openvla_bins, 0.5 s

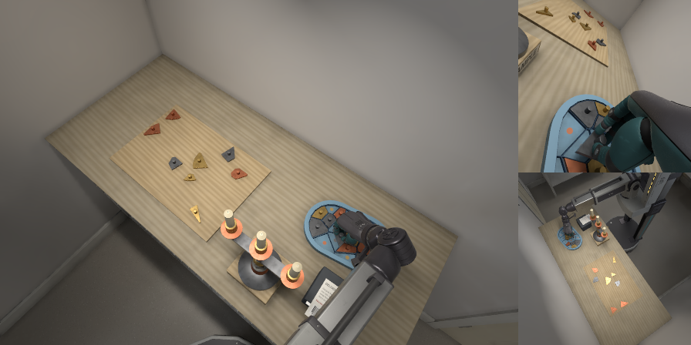R 251 189 922, 0 49 87, -48 -77 43, 8, tips 15 36 122, 23 62 122, 6 57 123, -8 30 72, -17 32 65. Base. Camera 971, 1 -49 -87

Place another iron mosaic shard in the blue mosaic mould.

128 132 134 128 128 128 0 128 128 128 128 128 128 128 128 128 128 128 128 128 128 128 128 128 128
